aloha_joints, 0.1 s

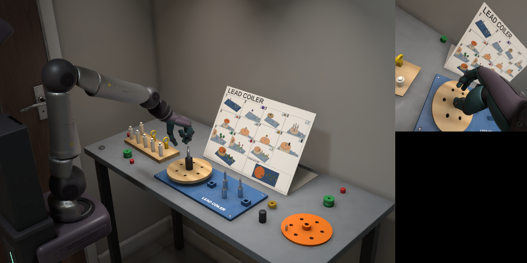R joints 20 5 21 113 -22 28 29, 513 -10 935, -1 -1 -100, 98 -21 -1, 24, tips 15 30 123, 23 68 125, 7 69 124, -10 40 65, -21 39 59. Torso joints 543. Base. Camera -463 -1225 1733, 59 68 -44, 74 -68 -5
[0.349, 0.094, 0.372, 1.972, -0.389, 0.484, 0.513, 0.25, 0.015, 0.030, 0.123, 0.023, 0.068, 0.125, 0.007, 0.069, 0.124, -0.010, 0.040, 0.065, -0.021, 0.039, 0.059, 0.543, 0.000, 0.000, 0.000]

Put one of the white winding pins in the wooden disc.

[0.116, 0.138, 0.382, 1.916, -0.708, 0.673, 1.100, 0.29, 0.015, 0.025, 0.124, 0.023, 0.067, 0.125, 0.006, 0.068, 0.125, -0.010, 0.041, 0.065, -0.021, 0.039, 0.060, 0.543, 0.000, 0.000, 0.000]
